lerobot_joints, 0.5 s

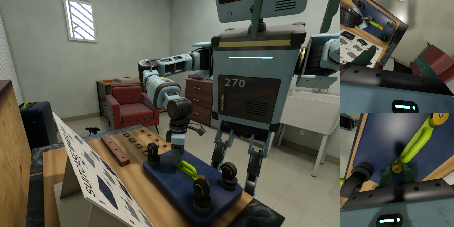R joints 97 33 -106 98 -103 70 -51, 458 -149 75, 0 0 -100, 86 51 0, 31. L joints 130 22 -76 79 107 -115 63, 485 117 513, 0 0 -100, 0 100 0, 110. Torso joints 468. Base. Camera 927 125 439, -79 -53 -31, -56 83 3
{"right_j1.pos": 97.3, "right_j2.pos": 32.6, "right_j3.pos": -105.6, "right_j4.pos": 98.4, "right_j5.pos": -103.4, "right_j6.pos": 70.4, "right_j7.pos": -50.8, "right_grip.pos": 28, "left_j1.pos": 130.4, "left_j2.pos": 21.9, "left_j3.pos": -76.0, "left_j4.pos": 78.7, "left_j5.pos": 107.2, "left_j6.pos": -114.7, "left_j7.pos": 63.2, "left_grip.pos": 100, "t1.pos": 468.0, "forward.pos": 0.0, "left.pos": 0.0, "turn_left.pos": 0.0}

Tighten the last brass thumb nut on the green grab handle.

{"right_j1.pos": 94.6, "right_j2.pos": 32.9, "right_j3.pos": -102.3, "right_j4.pos": 98.0, "right_j5.pos": -104.8, "right_j6.pos": 72.8, "right_j7.pos": -3.9, "right_grip.pos": 19, "left_j1.pos": 130.2, "left_j2.pos": 22.0, "left_j3.pos": -76.1, "left_j4.pos": 78.7, "left_j5.pos": 107.2, "left_j6.pos": -114.6, "left_j7.pos": 63.2, "left_grip.pos": 100, "t1.pos": 468.8, "forward.pos": 0.0, "left.pos": 0.0, "turn_left.pos": 0.0}
